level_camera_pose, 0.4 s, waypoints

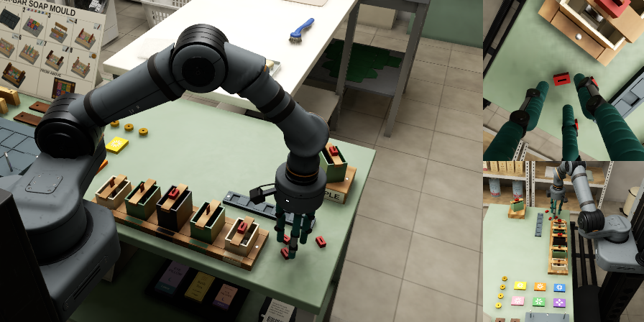R 133 808 710, 0 100 1, -83 0 56, 43. Base. Camera 847, 2 63 77, 100 -3 0
R533702428500600501417500556043 B500500500

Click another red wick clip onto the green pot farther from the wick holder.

R533708428501600500417500556043
